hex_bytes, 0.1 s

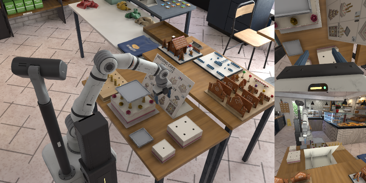R 169 1108 1197, 11 99 4, 86 -12 49, 80. Base. Camera 1330, 0 66 75, 100 -1 0

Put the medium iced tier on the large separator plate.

74189389E8317F37CB44C800800800
